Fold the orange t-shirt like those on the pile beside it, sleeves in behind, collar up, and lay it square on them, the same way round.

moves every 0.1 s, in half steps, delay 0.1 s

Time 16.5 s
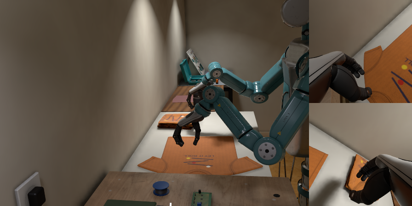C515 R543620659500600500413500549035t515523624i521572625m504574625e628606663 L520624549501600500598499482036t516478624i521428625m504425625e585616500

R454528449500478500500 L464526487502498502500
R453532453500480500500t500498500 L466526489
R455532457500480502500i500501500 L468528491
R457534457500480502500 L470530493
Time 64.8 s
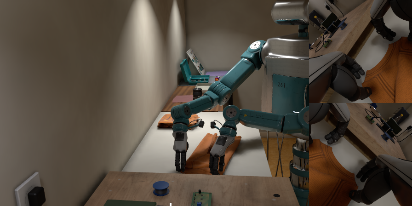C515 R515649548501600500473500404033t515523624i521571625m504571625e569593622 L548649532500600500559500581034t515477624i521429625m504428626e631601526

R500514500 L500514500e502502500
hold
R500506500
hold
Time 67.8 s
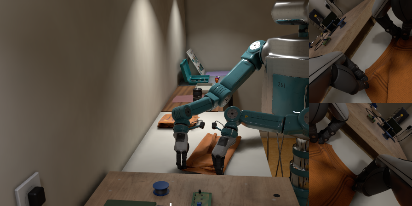C515 R516650551500600500473500404000t516538625i521549625m504547625e569596626 L550649535499600500558500581000t515463624i521450626m504450626e632603526

R500502502500500500500 L500502498
R500494500498500500500 L500494498498500500500
R498482498496500502500 L500484496496500502500
R498472496494500502500 L498472494494500504500m502514492
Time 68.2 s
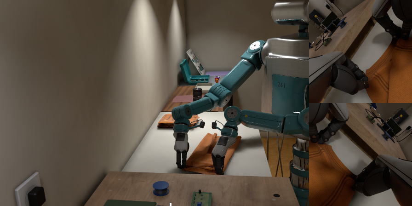C515 R516648551499600498473498404000t516539625i521549625m504546625e569597627 L550648535499600499558502581000t515462624i522450626m504452625e632603526

R496464496492500502500 L498464492494500504500
R496460494492502502500 L496460492494500504500
R494460492492502502500 L496460490494500506500
R494460490492500502500 L494460490492500506500
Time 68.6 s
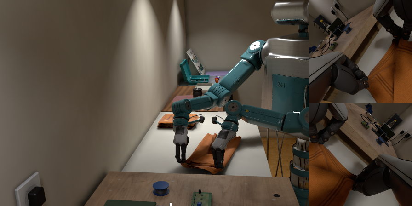C515 R515640550498600493473493404000t516539625i521549625m504546625e569597629 L549640533496600494558507581000t515462624i522450626m503452625e632601524

R494458488492500502500 L494460490492500504500
R494460488492500502500 L494460490494500504500
R492462488492500504500 L494462486494500504500e492484484
R492464486492500504500 L494462484492500506500e492482484
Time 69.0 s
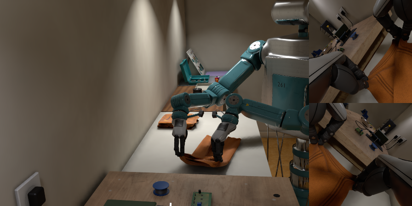C515 R514632547496599487473487405000t516539625i521549625m504546625e567595629 L548632531492599489558513580000t515462624i522450626m503452625e630599522

R492462484492500502500 L492462484492500506500t505461479
R493462482492500502500 L492464484494500504500
R491464482492500502500 L491464482494500504500
R491464482492500502500 L491464482494500506500
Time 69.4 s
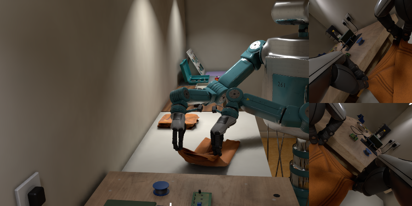C515 R512624543495598481473481406000t516539625i521549625m504546625e566592627 L546624527489598484557519580000t516462624i522450626m503452625e629595519

R491464482492500504500 L491464482492500506500
R491464482492500504500 L491464480492500506500
R491464482490500502500 L491466480494500504500
R491464482490500502500 L491464480494500504500
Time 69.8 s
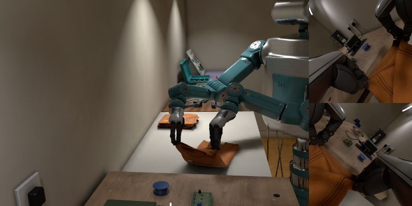C515 R510616539493597475474475407000t516539625i521549625m504546625e565589625 L544616523485597479557525578000t516462624i522450626m503452625e628593517

R491466480492500502500 L491464482492500506500
R489464480492500504500 L491466482492500506500
R489466480492500504500 L491466480494500506500
R489468480492500504500 L491468478494500506500
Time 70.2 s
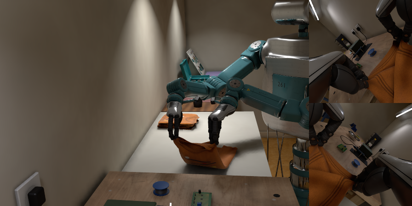C515 R508609535491595470475469409000t516539625i521549625m504546625e564585622 L542609518482595474556531577000t516461624i522450626m503452625e627590515

R491470480492500502500 L491470480494500506500
R491472482492500502500 L491472482494500504500
R492478486494502502500 L492478484494500504500e494484490
R494484490496502502500 L494486488
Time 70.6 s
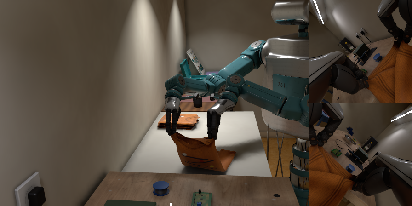C515 R506603531490593465475464410000t516539625i521549625m504546625e564582619 L540603514479593470554537576000t516461624i522450626m503452625e626587513

R498492494 L498492494
R498498498498500500500
R500500500
R500500500
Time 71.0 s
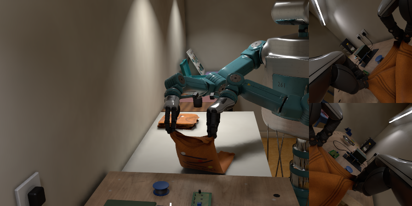C515 R506602530490593464475462411000t516539625i521549625m504546625e564581618 L540602513478593470554537575000t516461624i522450626m503452625e626586513

L500500500
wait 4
R502500504 L502500506
R506500510 L506500512
R509502520 L509502518498500500500
R511502524498500500500 L513502522
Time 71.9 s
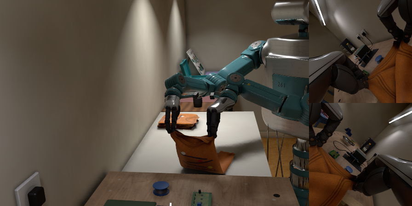C515 R507602531490593464475462411000t516539625i521549625m504546625e564584621 L540602515478593470554537575000t516461624i522450626m503452625e626587513

R513502530 L515502528498500502500
R517502533498500500500e497528546 L517500533
R519504537498500500500e494524554 L519502535498498502500
R519506539498498500500e498526552 L519506539
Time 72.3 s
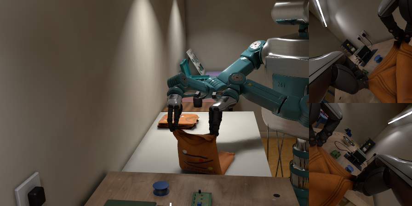C515 R510602537489592463475461411000t516539625i521549625m504546625e563590630 L543602521477592469554539575000t516461624i522450626m503452625e626589515

R519506537496498500500e505528544 L519508539498500500500
R519508537 L519510537498500500500
R519510537498500500500 L519510535
R519514537498500500500 L519512537498500500500
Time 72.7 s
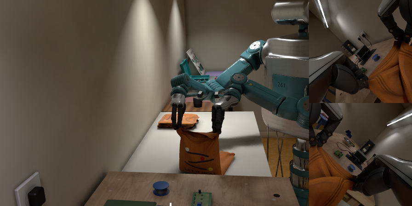C515 R513604545489591461475459412000t516539625i521549625m504546625e565595639 L547604529476591467553541574000t516461624i522450626m503452625e626591519

R517516537498500500500 L517516537
R517518535498500500500 L517518535498500502500
R517522535498500500500 L517522535
R517522533 L517522535
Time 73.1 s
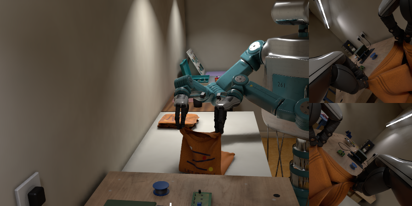C515 R517607552489591460475458413000t516539625i521549625m504546625e568601647 L551607536476591466553542574000t516461624i522450626m503452625e627594522

R515524532498500500500 L517524533498500500500e502508512
R515526530 L517526531498500502500e500502506
R515528530498500500500 L515526530498500502500e498500506
R515528530 L515528530e504512516
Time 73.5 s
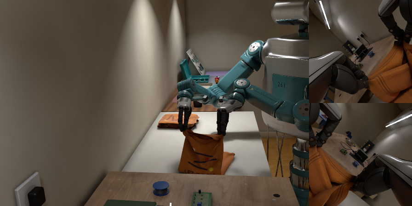C515 R520612559488590459475457413000t516539625i521549625m504546625e572605654 L554612543474590465553543573000t516461624i522450626m503452625e627596525

R515528530498500502500 L515528530e509522524
R515530528 L515530528498500500500e513526526
R515530528498500500500 L515530526498500502500
R513530526 L513532528498500502500
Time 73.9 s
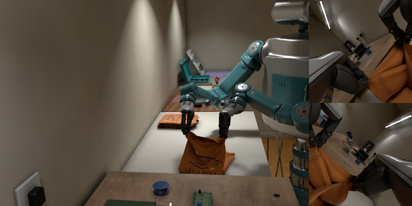C515 R524618565487590458476456414000t516539625i521549625m504546625e576608661 L557618549474590464552544573000t516461624i522450626m503452625e629600530

R513532526498500500500 L513530526
R513532526 L513532526498500500500
R513532526498498500500 L513530526498500502500
R513530526 L513532526
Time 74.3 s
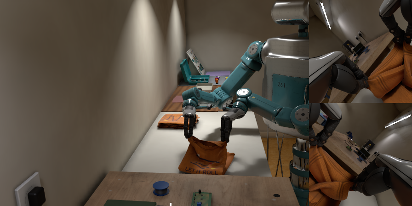C515 R526625571488589456476455414000t516539625i521549625m504546625e581611667 L560625555474589463552546572000t516461624i522450626m503452625e631603534

R513532528498500500500 L513530526
R513530526 L515530526
R513530526498500500500 L515530528
R513530526 L515532526498500500500
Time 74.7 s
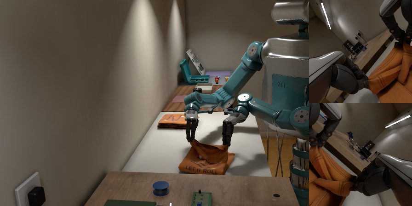C515 R529631576488588455476453415000t516539625i521549625m504546625e585612673 L563631560473589462552546572000t516461624i522450626m503452625e633606538

R515530528 L513530528
R515528528 L515528528
R513526528 L515526526
R513526524 L513524524
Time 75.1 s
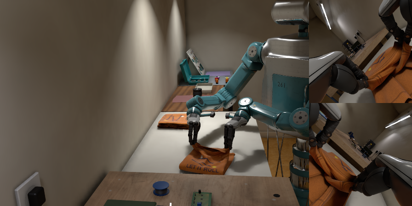C515 R532637582488588455476453415000t516539625i521549625m504546625e590613678 L566637566473588461552547571000t516461624i522450626m503452625e635609544

R513522522 L511522524
R511518520 L511518520
R508514516 L510514516
R504510510 L506510510
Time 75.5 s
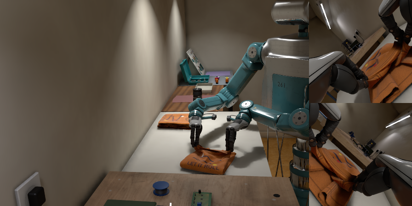C515 R534641587488588455476453415000t516539625i521549625m504546625e593613682 L568641571473588461552547571000t516461624i522450626m503452625e636610547

R502506504
hold
hold
hold
